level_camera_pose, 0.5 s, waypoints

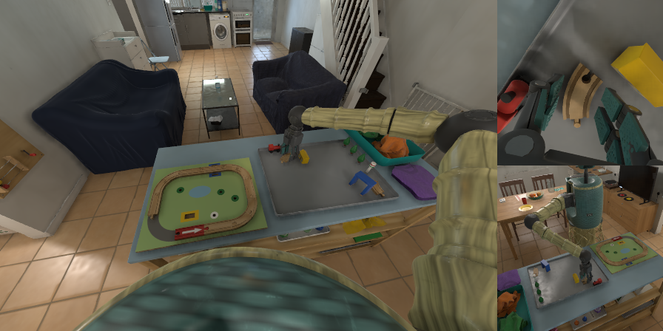R 219 622 661, -1 100 0, 54 0 -84, 56. Base. Camera 660, 0 74 68, 100 0 0
R555656415499600500554500416056 B500500500

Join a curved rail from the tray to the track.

R555659415500600500553500415056
